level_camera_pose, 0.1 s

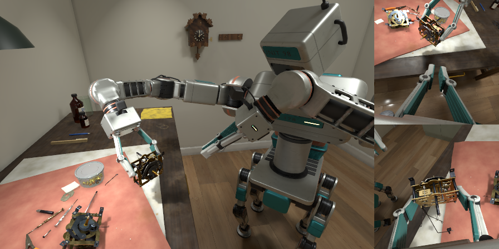R -131 343 479, 51 72 -47, -68 -1 -74, 87. L 54 295 474, -70 69 17, 20 -4 98, 12. Camera 468, -1 41 91, 100 2 0
R467586370551572453432499426087 L513574368430569517520496598012

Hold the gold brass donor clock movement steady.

R470586370559572464448499414078 L504575370431569521524495597012
